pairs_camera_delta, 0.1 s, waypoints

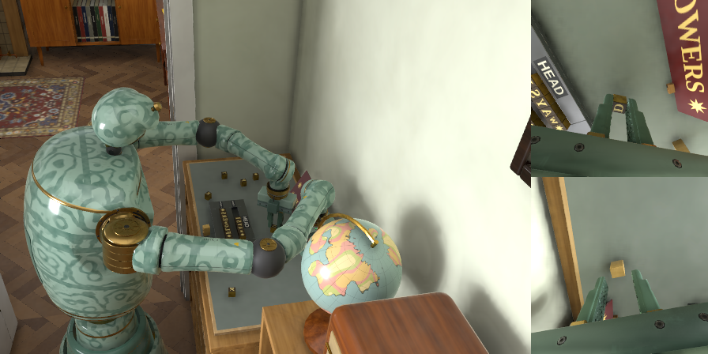R 130 216 1488, -6 81 58, -91 20 -37, 35. L 30 148 1593, -6 82 57, 93 25 -26, 19. Base. Camera 1941, 5 -82 -58

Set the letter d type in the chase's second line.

R: position x=+0 y=+0 z=+0 | L: position x=-24 y=-25 z=+0 rotation rx=+0.4 ry=-5.8 rz=-4.0 grip=-11 | base forward=+0 left=-1 turn_left=+0.0
